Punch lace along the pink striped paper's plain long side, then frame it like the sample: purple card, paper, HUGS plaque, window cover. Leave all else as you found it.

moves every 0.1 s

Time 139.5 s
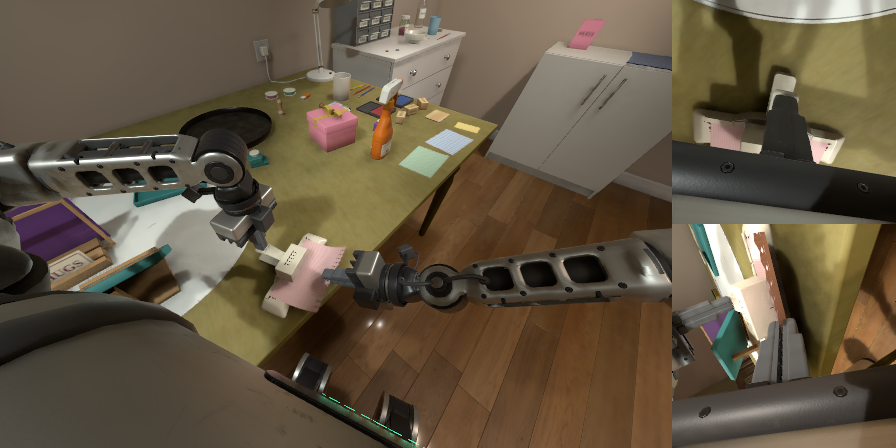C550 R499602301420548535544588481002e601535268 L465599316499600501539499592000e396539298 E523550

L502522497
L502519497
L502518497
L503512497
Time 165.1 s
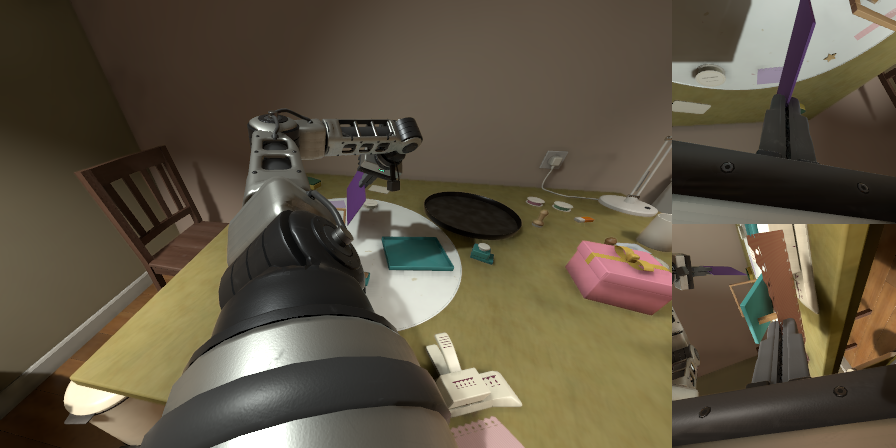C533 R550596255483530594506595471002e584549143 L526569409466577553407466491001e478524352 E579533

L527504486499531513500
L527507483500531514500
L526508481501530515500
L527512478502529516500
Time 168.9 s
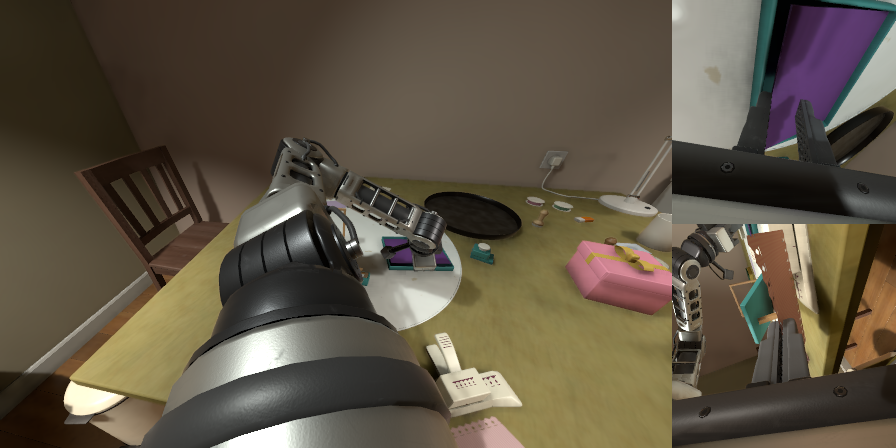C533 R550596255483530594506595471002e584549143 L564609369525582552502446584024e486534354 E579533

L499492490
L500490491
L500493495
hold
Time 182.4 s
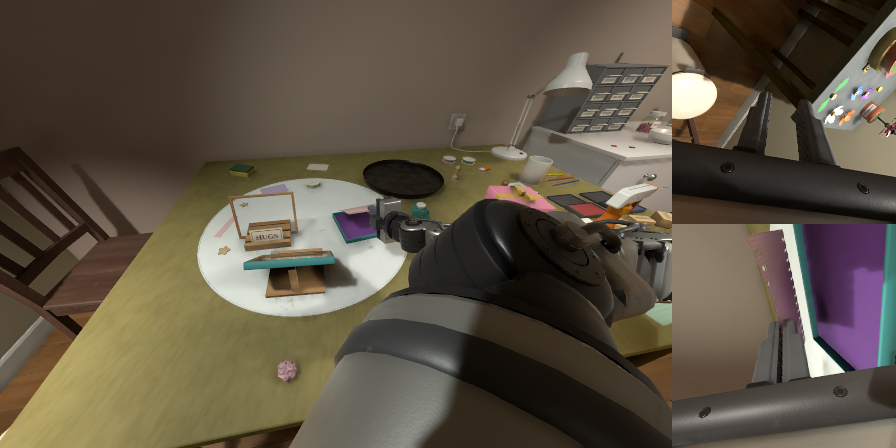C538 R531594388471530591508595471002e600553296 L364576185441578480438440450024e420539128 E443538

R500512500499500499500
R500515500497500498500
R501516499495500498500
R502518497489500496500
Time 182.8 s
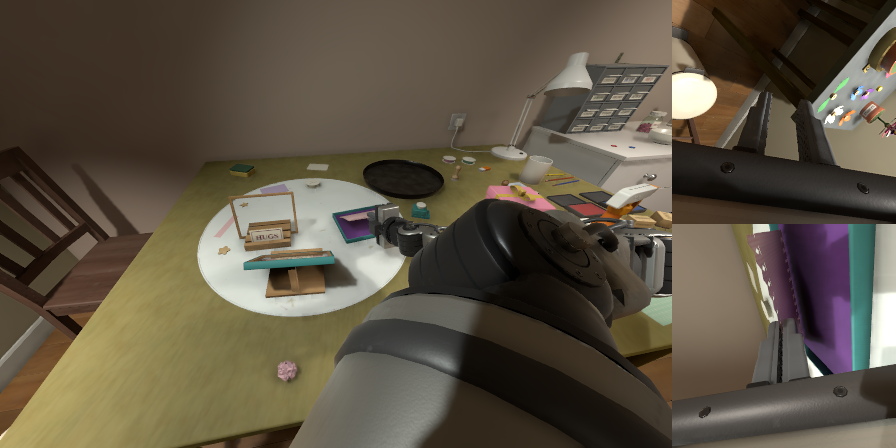C538 R531600388472534590510594467002e600554298 L364576185441578480438440450024e420539128 E443538

R502518495483500494500
R501514496484500495500
R500509497489500497521
R500504499494500498500
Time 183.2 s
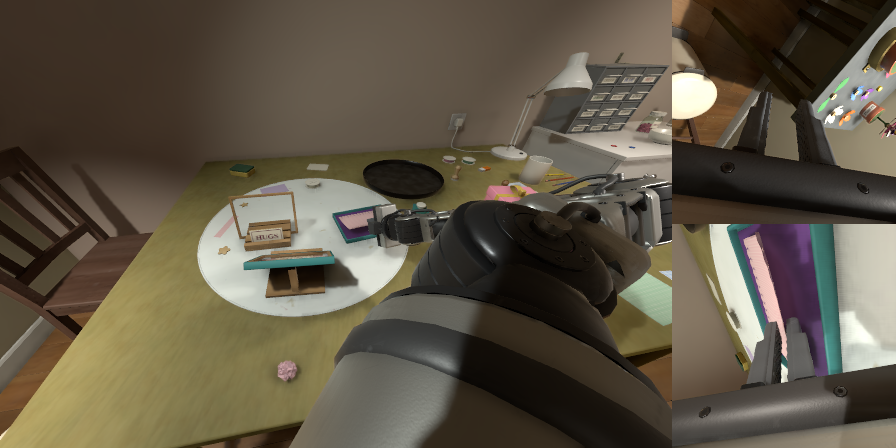C538 R532607386475555579517583447021e598541307 L364576185441578480438440450024e420539128 E443538

hold
hold
hold
R501500500497500499500
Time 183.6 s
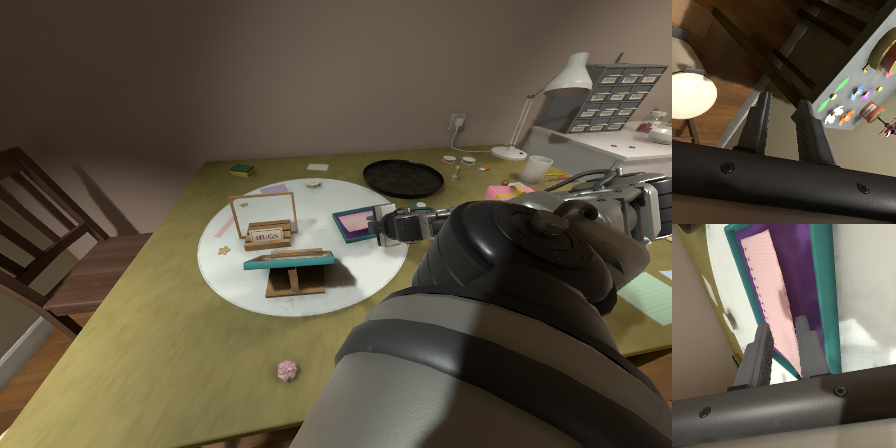C538 R532607386475557579517582446023e598540309 L364576185441578480438440450024e420539128 E443538

R501500500493500498500
R501500499486500495500
R501499498481500493500
R499499497480500494500
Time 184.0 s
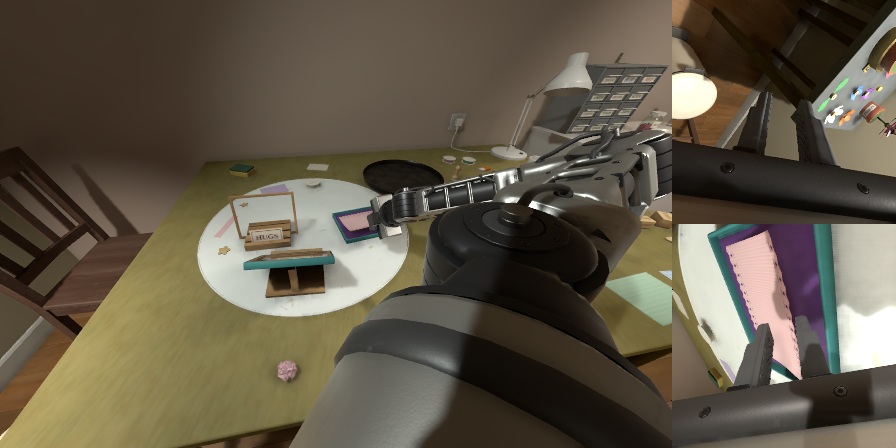C538 R533606386480575564523567429023e595530315 L364576185441578480438440450024e420539128 E443538

R499499496482501495500
R500499495488501497500
R501499493494500499500
R503498492
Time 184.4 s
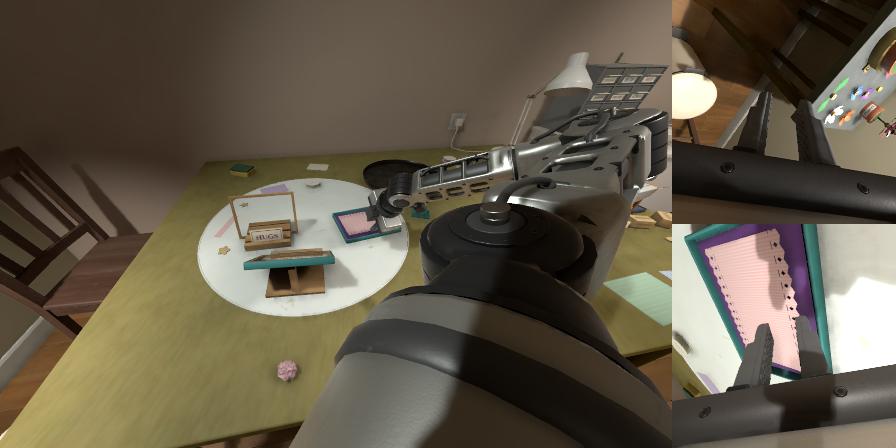C538 R533606383484584552525554420023e592524318 L364576185441578480438440450024e420539128 E443538

R503495491
R503492491
R503491492
R502494496
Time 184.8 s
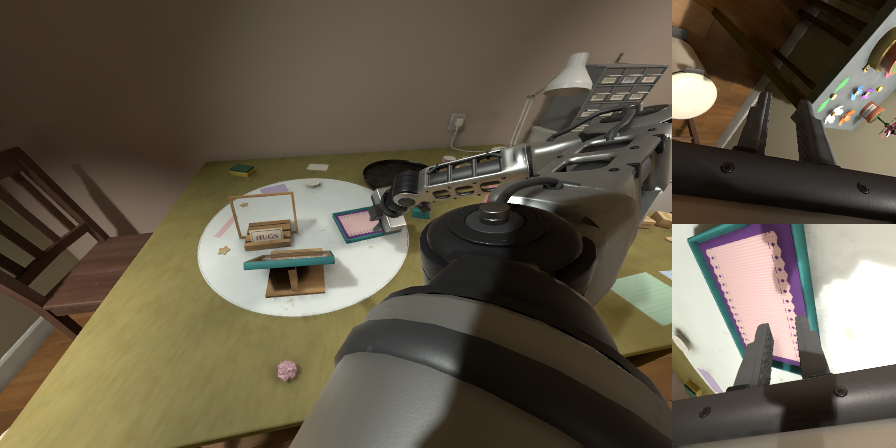C538 R534603380484584552525554420023e594523315 L364576185441578480438440450024e420539128 E443538

hold
R500500500
hold
R500500501
R498502506
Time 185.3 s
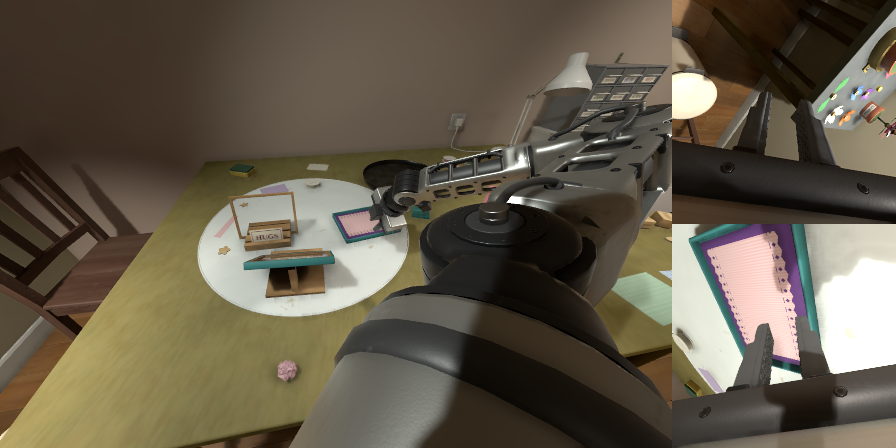C538 R534602380484584552525554420023e595522314 L364576185441578480438440450024e420539128 E443538

R496503513
R493506523
R492509529e487511519
R493511522
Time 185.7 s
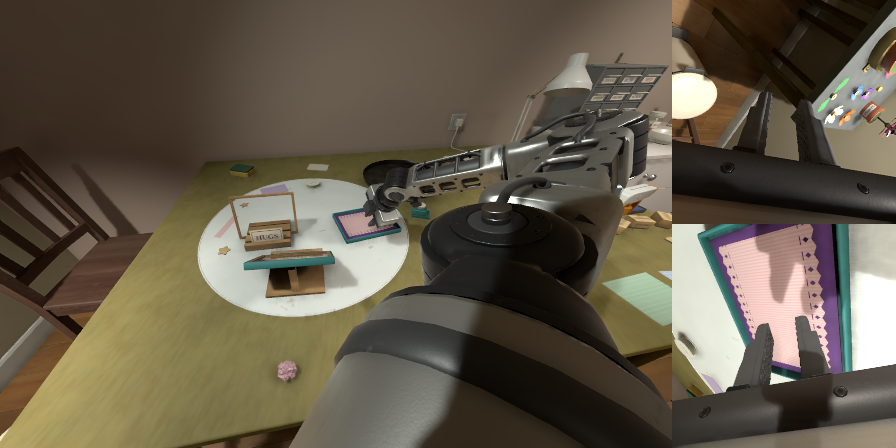C538 R531606390484584552525554420023e590526321 L364576185441578480438440450024e420539128 E443538

R496510511
R499510503
R500508501
R501504499
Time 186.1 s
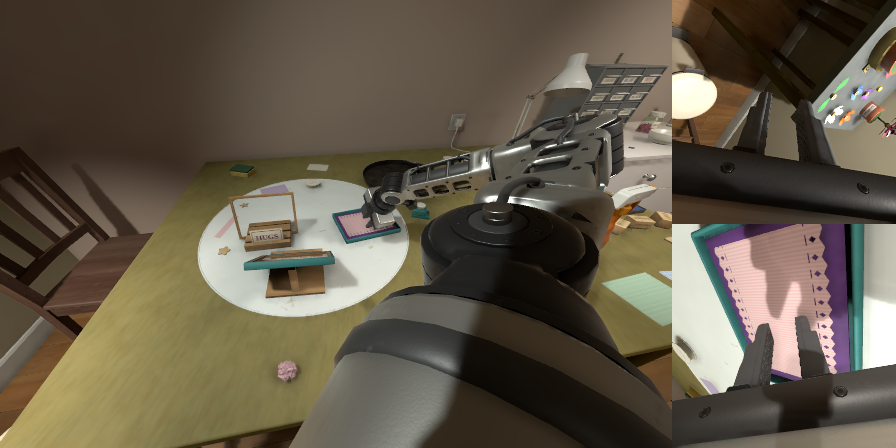C538 R530609392484584552525554420022e588527324 L364576185441578480438440450024e420539128 E443538

R501503498
R501503497
R501501496
R501496497
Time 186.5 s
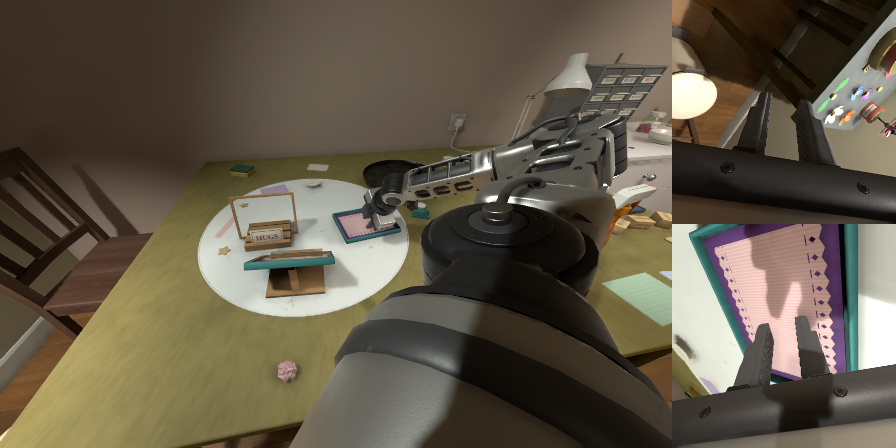C538 R531609391483584552525555420022e588527323 L364576185441578480438440450024e420539128 E443538

R501490499
R501485500
R500486500
R500492499
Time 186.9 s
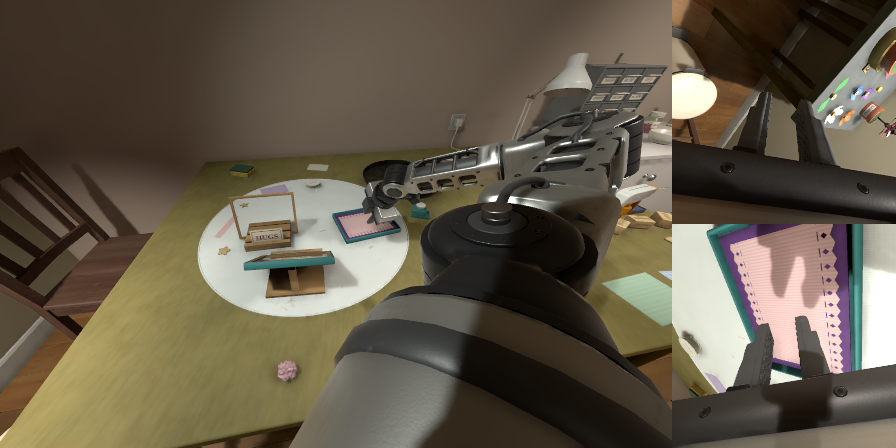C538 R531604391484584552525554420023e590526321 L364576185441578480438440450024e420539128 E443538

R500497500
hold
hold
R494499500503498502500
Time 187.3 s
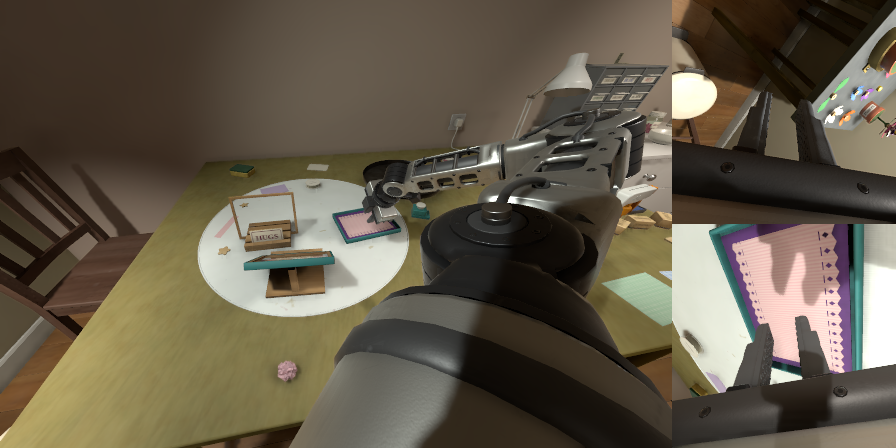C538 R531603391484584552525554420023e590526321 L364576185441578480438440450024e420539128 E443538

R487497500506495505500
R476493500512491509500
R465490500516486514500e505512495
R456487497518482517500e507520494
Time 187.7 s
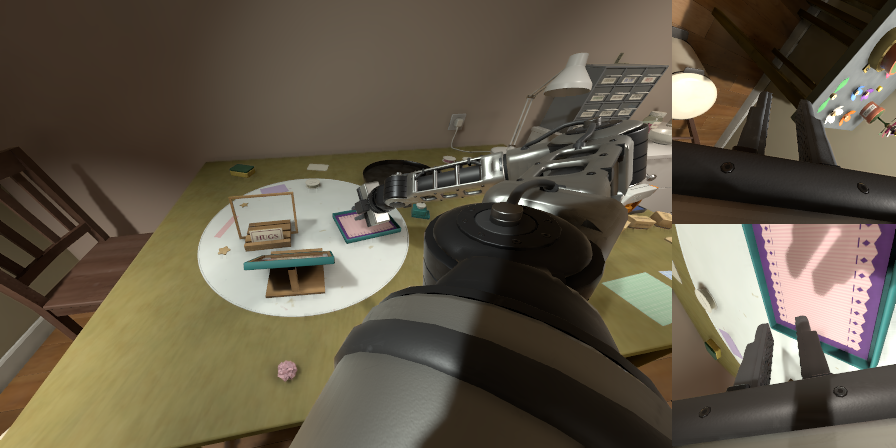C538 R518600391461568562527573437023e591528320 L364576185441578480438440450024e420539128 E443538

R453484493517479518500e506528492 Le500503501
R452483486514475518500e504529493
R453482482512473517540
R456484478509471514540
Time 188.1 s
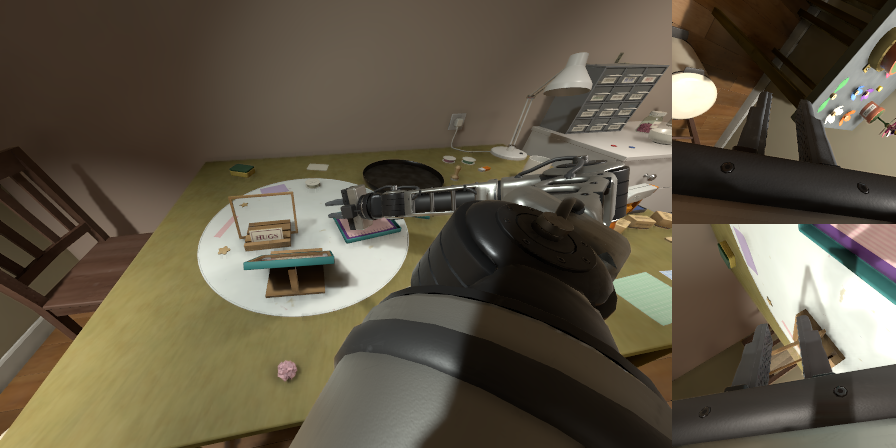C538 R497592385424541552524590464041e592540317 L364576185441578480438440450024e420540128 E443538

R459484475506469511540
R462486472503467506540
R466488469501466502540
R470492467500466497515
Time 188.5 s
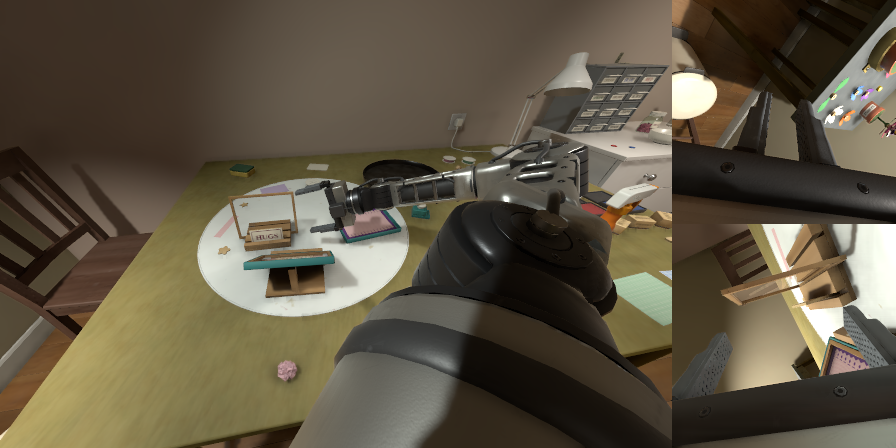C538 R481587372406533510531593481110e585537326 L364576185441578480438440450024e420540128 E443538

R474495468501468492500
R479500470502470486500
R483504474504473481500
R487508480508478477500
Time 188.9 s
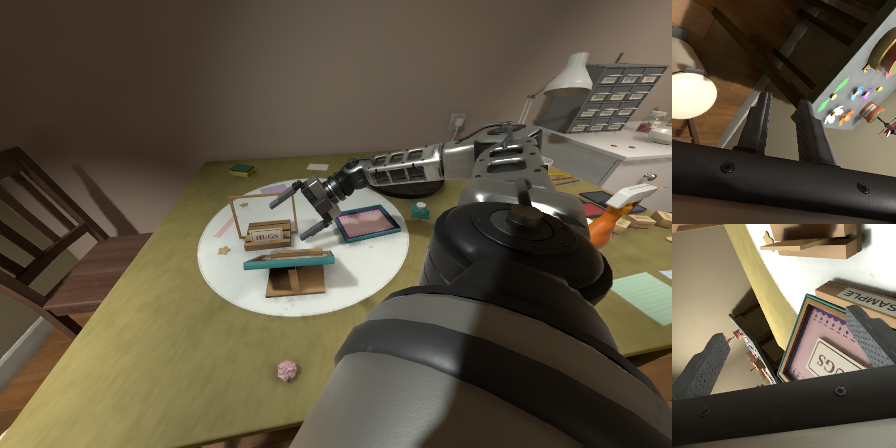C538 R472587360421555473556583504110e574533336 L364576185441578480438440450024e420540128 E443538

R489510486512482474500
R491511492516487473500
R491511499520493474500e472493513 Le500500499
R491511505524499476500e472490511
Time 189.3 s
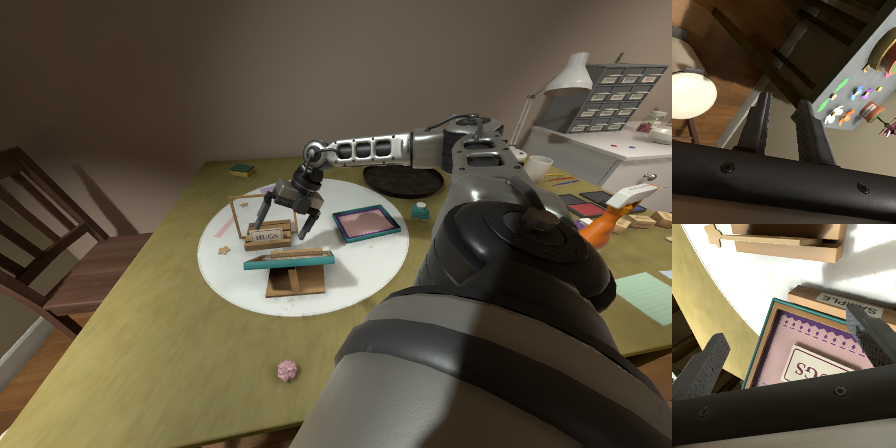C538 R468592357454587481580550532110e562532342 L364576185441578480438440450024e420540128 E443538

R490509509526503479500
R489508511528507483500
R487506513530510487500
R485504513530512492500
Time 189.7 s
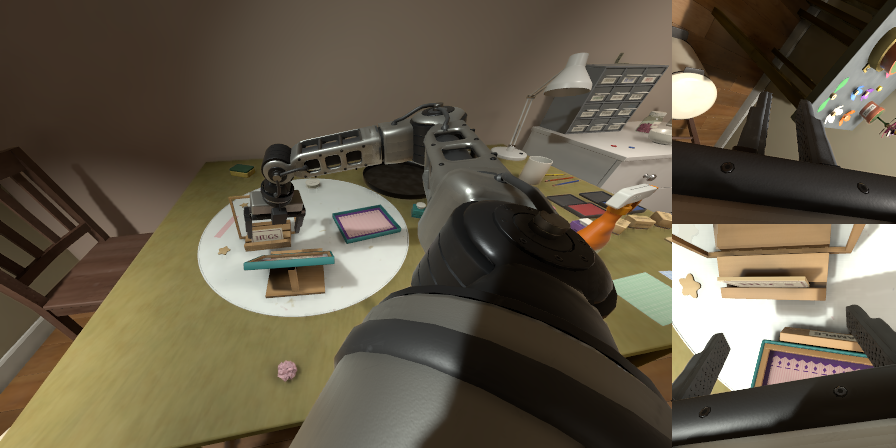C538 R463595362477594524593513535110e548528347 L364576185441578480438440450024e420540128 E443538

R485502513530514496500
R485500512529514499500
R486499509526513501500e460500501
R489499506519510502500
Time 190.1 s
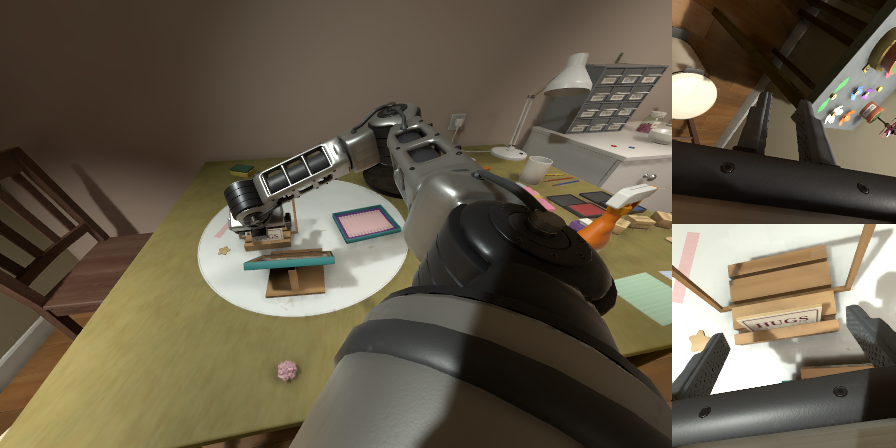C538 R457595366487577563598501519110e531528348 L364576185441578480438440450024e420540128 E443538

R494499504512506501500
R498500503
hold
R500500500500500500500
hold
R500501500
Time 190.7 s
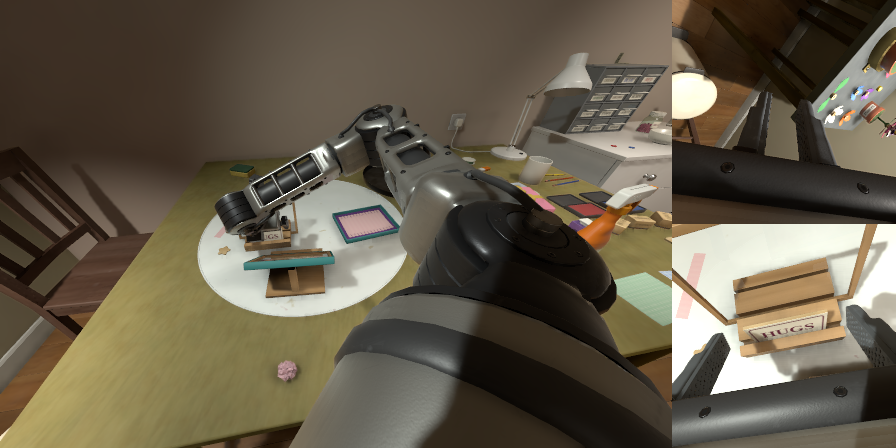C538 R456595367489572569599500515110e526529348 L364576185441578480438440450024e420540128 E443538

R500505501
R500510503
R499515505
R499517506
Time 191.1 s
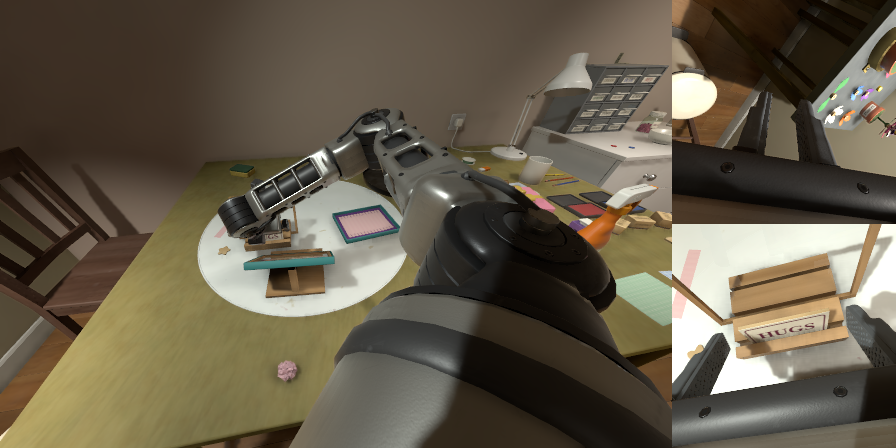C538 R455599369490572569599500515110e525531348 L364576185441578480438440450024e420540128 E443538

R499515505
R500512504500500500496
R500507502
R500502501500500501496
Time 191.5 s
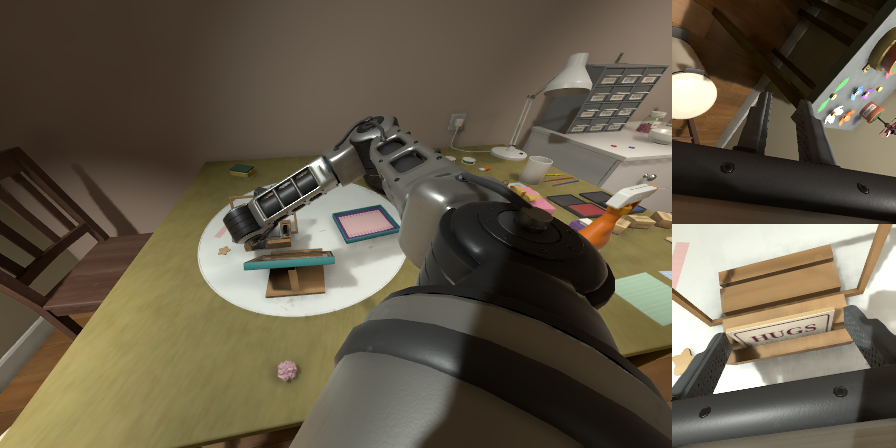C538 R455605370490572569599500515106e524533348 L364576185441578480438440450024e420540128 E443538

hold
R500500500500500500496
R500500500
R500500500500500500496
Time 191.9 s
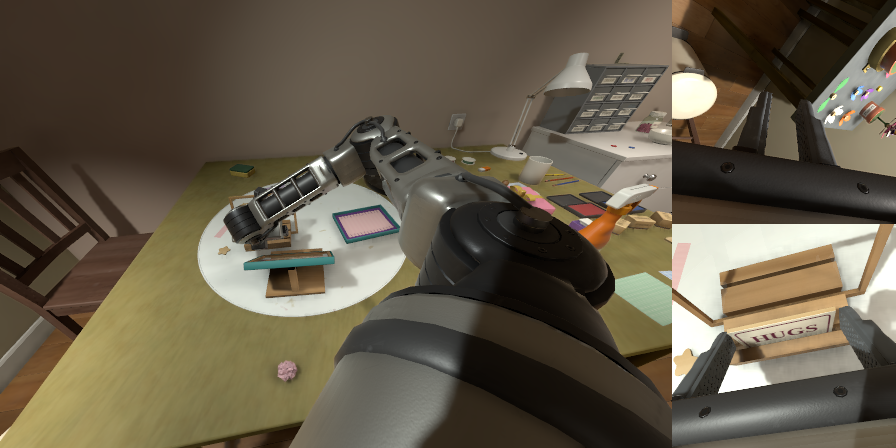C538 R455605370489572569599500515098e524533348 L364576185441578480438440450024e420540128 E443538

hold
R500500500500500500496
hold
R500500500500500500496
hold
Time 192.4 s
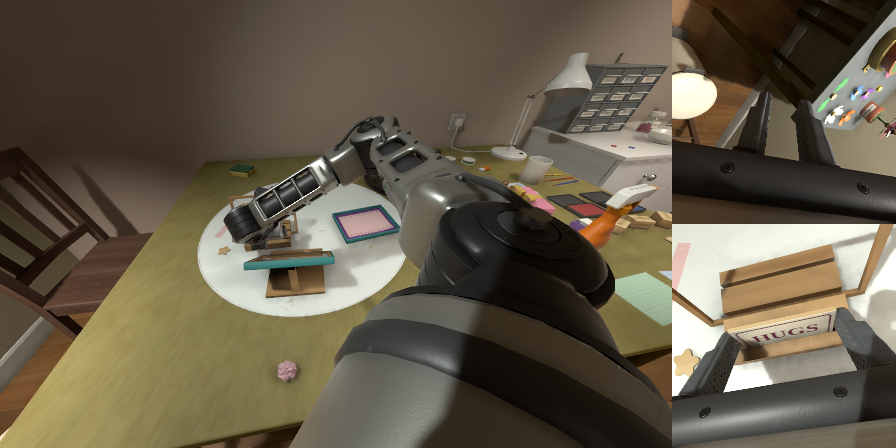C538 R455605370489572569599500515089e524533348 L364576185441578480438440450024e420540128 E443538

R500498500
R500493501
R500487502
R502481503499500499500e506489500
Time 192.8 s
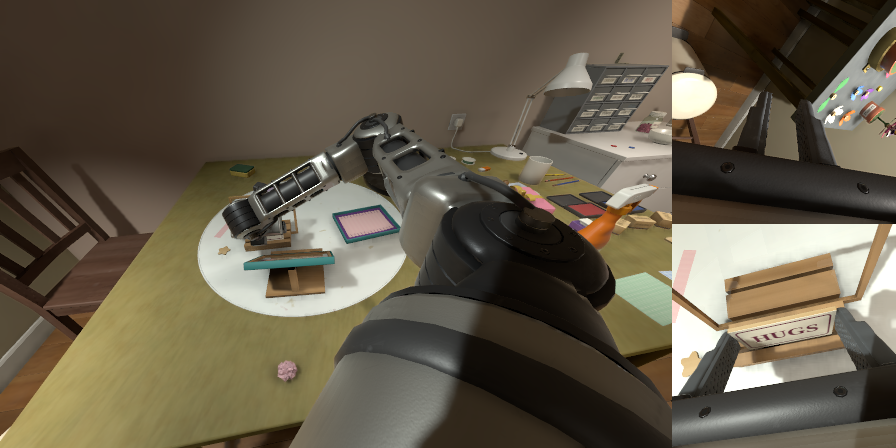C538 R455602371489572569599500515089e525532348 L364576185441578480438440450024e420540128 E443538

R507479503496501498500
R525482503487502494500
R544487503478503490500
R555488504472502489500
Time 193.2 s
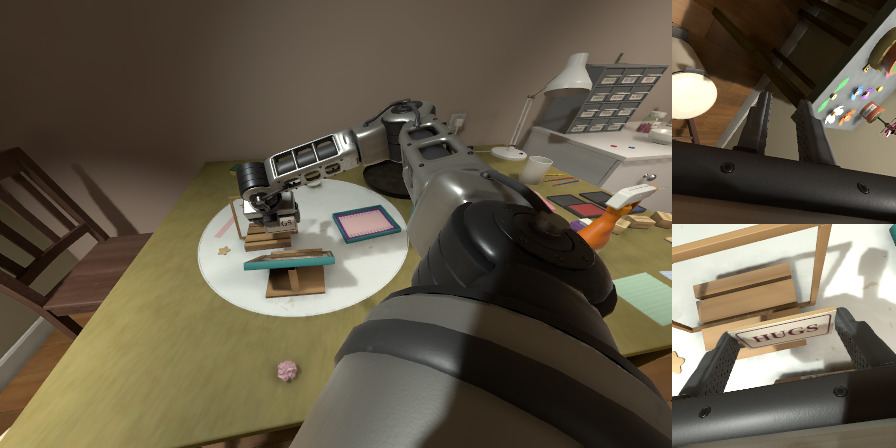C538 R469593372499587550599493513089e536527348 L364576185441578480438440450024e420540128 E443538

R559489506469501488500
R559491511468500488500
R559494516468499489500
R557500522471497492500
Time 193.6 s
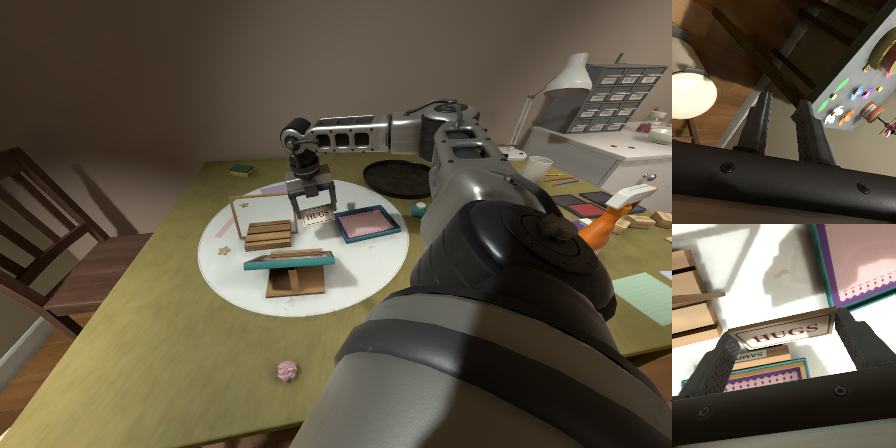C538 R492590377513599510597486518089e552527346 L364576185441578480438440450024e420540128 E443538

R555506526474496496500
R553513528478496499500
R550518528482497501500
R545521526486498502500
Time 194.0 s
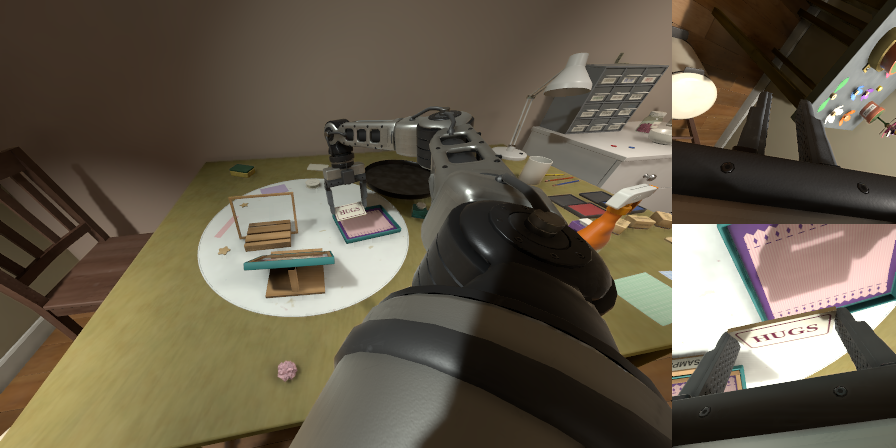C538 R518596389514595473596493528089e551530346 L364576185441578480438440450024e420540128 E443538

R540521523490498503500
R530516517493498503500
R519510511496499502500
R509505506
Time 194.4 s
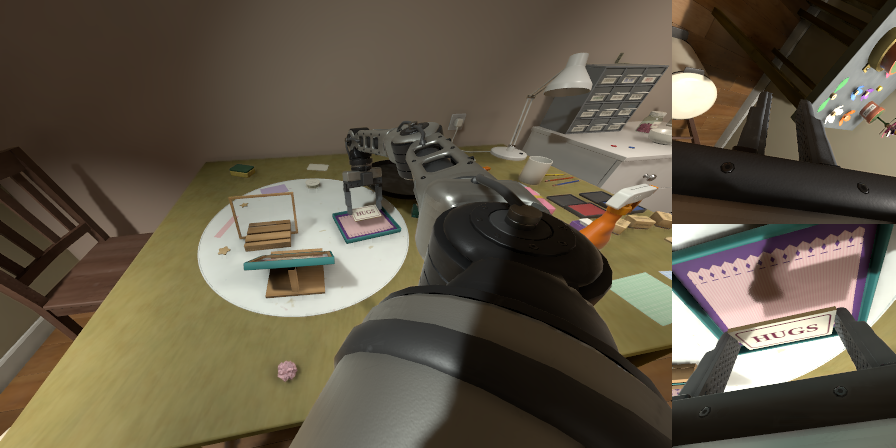C538 R529602396511593464596500530089e543535347 L364576185441578480438440450024e420540128 E443538

R503501502500500500500
hold
R500500500
hold
R500503500
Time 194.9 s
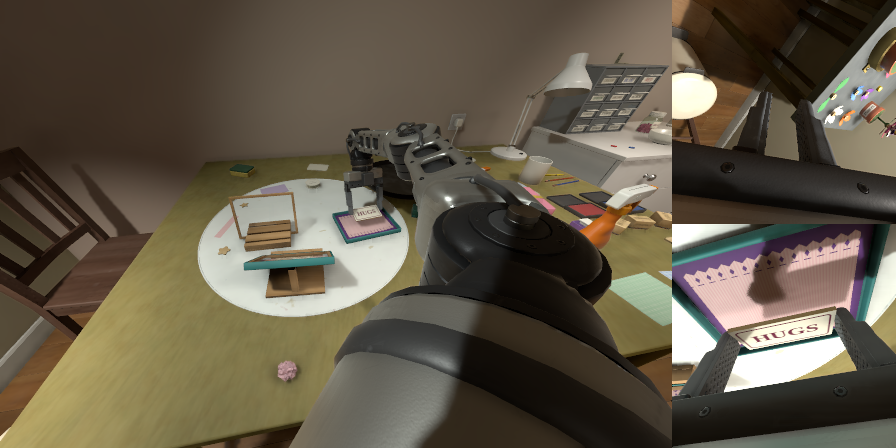C538 R529602396511593464595500530089e542536347 L364576185441578480438440450024e420540128 E443538

R500506500
R500508500
R500509500
R499509500
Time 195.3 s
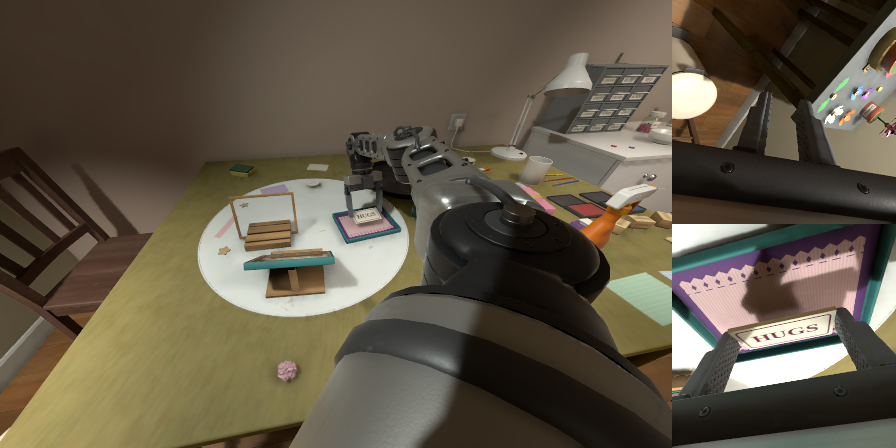C538 R529605396511593464595500530089e541537347 L364576185441578480438440450024e420540128 E443538

R500509500501500500500
R500509500
R500508500501500501521
hold
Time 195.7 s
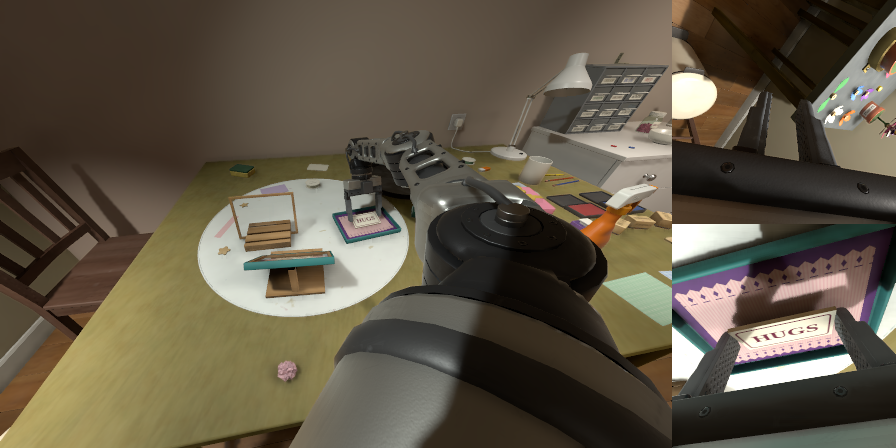C538 R529609396511593465595500530095e540539347 L364576185441578480438440450024e420540128 E443538

R500501500500500500500
hold
R500499501
R500493501
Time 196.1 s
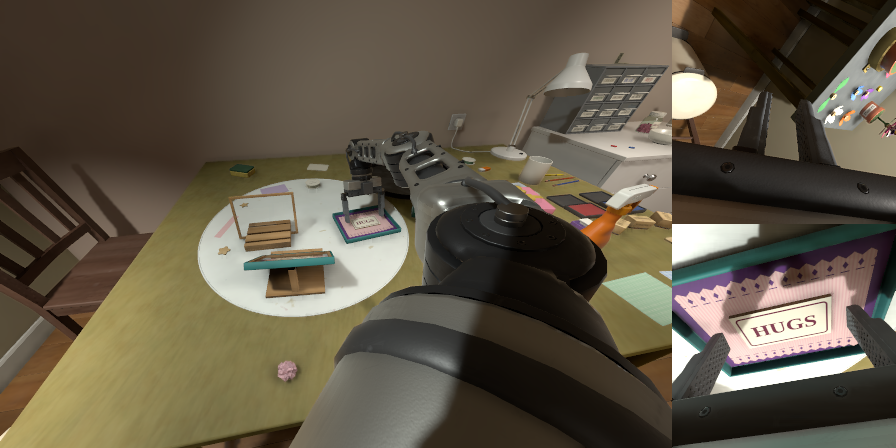C538 R529610396511593465595500530110e540539347 L364576185441578480438440450024e420540128 E443538

R499485501
R500481502
R500481502
R500488501
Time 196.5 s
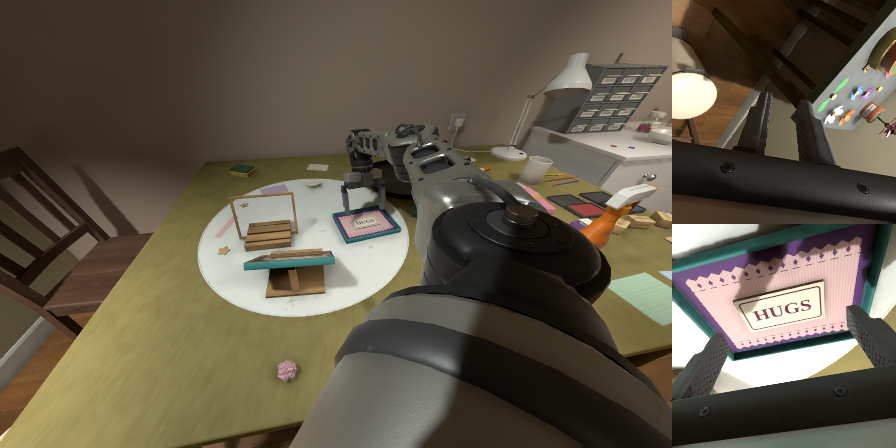C538 R529603397511593465595500530110e541536348 L364576185441578480438440450024e420540128 E443538

hold
hold
R494495501501497501500
R485488503502494503500
